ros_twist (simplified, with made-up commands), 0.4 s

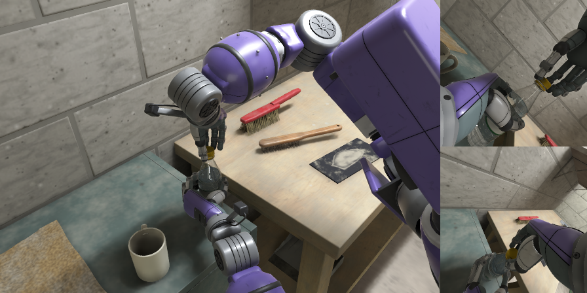R 488 -271 1101, 0 0 -100, -11 -99 0, 27, tips 15 27 124, 21 68 126, 4 70 125, -12 63 122. L 486 -277 1010, -17 -98 -11, -98 17 -4, 44, tips 15 -14 124, 21 -72 125, 4 -73 125, -13 -74 121. Camera 395 368 1585, 8 -80 -59, -100 -7 -4

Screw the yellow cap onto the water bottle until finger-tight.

right_twist: {linear: {x: -0.002, y: 0.001, z: 0.000}, angular: {x: 0.01, y: 0.00, z: 1.63}}
right_gripper: {position: 0.037}
right_thumb: {thumb_x: 0.000, thumb_y: -0.011, thumb_z: 0.000}
right_index: {index_x: 0.000, index_y: 0.013, index_z: 0.000}
right_middle: {middle_x: 0.000, middle_y: 0.006, middle_z: 0.000}
right_ring: {ring_x: 0.000, ring_y: 0.020, ring_z: 0.000}
left_twist: {linear: {x: 0.000, y: 0.000, z: 0.000}, angular: {x: 0.00, y: 0.00, z: 0.00}}
left_gripper: {position: 0.029}
left_thumb: {thumb_x: 0.000, thumb_y: 0.000, thumb_z: 0.000}
left_index: {index_x: 0.000, index_y: 0.000, index_z: 0.000}
left_middle: {middle_x: 0.000, middle_y: 0.000, middle_z: 0.000}
left_ring: {ring_x: 0.000, ring_y: 0.000, ring_z: 0.000}
